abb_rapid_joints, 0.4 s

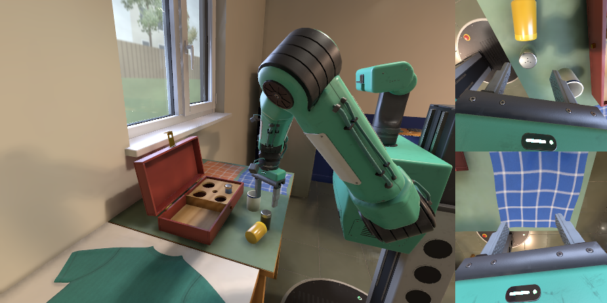R joints 141 61 -123 123 -64 89 -134, 440 -301 185, 0 0 -100, 15 -99 0, 80. L joints 143 24 -128 131 -54 55 -43, 380 90 120, 0 -1 -100, 85 -53 0, 68. Torso joints 459. Base. Camera 290 775 516, 31 -90 -31, -94 -33 2
T_ROB_R: MoveAbsJ [140.6,61.1,-123.0,123.1,-64.3,89.0,-133.8], vmax, fine, tool0;
T_ROB_R: g_MoveTo 80.0;
T_ROB_L: MoveAbsJ [142.9,23.6,-127.6,130.8,-54.5,55.2,-42.5], vmax, fine, tool0;
T_ROB_L: g_MoveTo 67.8;
Set_torso [458.7];
Set_base [0.0,0.0,0.0];

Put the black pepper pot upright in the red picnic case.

T_ROB_R: MoveAbsJ [140.6,61.1,-123.0,123.2,-64.4,89.0,-133.7], vmax, fine, tool0;
T_ROB_L: MoveAbsJ [143.2,23.8,-127.8,131.7,-54.7,54.8,-40.6], vmax, fine, tool0;
